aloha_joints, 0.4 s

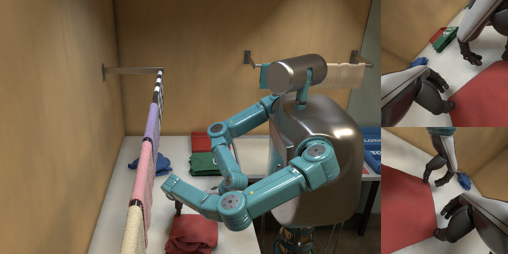R joints 74 -7 -102 92 48 -115 149, 378 29 51, -1 0 -100, 66 -75 0, 36, tips 15 22 124, 21 72 125, 4 73 125. L joints 73 21 -82 71 97 -56 -52, 511 21 51, 0 0 -100, 2 100 0, 32, tips 15 -23 124, 21 -70 125, 4 -70 125. Torso joints 298. Base. Camera 478 1131 986, -1 -89 -45, -100 1 0
[1.271, 0.359, -1.432, 1.243, 1.689, -0.969, -0.899, 0.33, 0.015, -0.023, 0.124, 0.021, -0.070, 0.125, 0.004, -0.070, 0.125, 1.291, -0.122, -1.777, 1.610, 0.839, -2.011, 2.597, 0.37, 0.015, 0.022, 0.124, 0.021, 0.072, 0.125, 0.004, 0.073, 0.125, 0.298, 0.000, 0.000, 0.000]

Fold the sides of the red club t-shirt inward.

[1.268, 0.353, -1.432, 1.236, 1.689, -0.969, -0.907, 0.33, 0.015, -0.024, 0.124, 0.021, -0.070, 0.125, 0.004, -0.070, 0.125, 1.289, -0.145, -1.776, 1.566, 0.867, -2.016, 2.641, 0.37, 0.015, 0.022, 0.124, 0.021, 0.073, 0.125, 0.004, 0.072, 0.125, 0.297, 0.000, 0.000, 0.000]
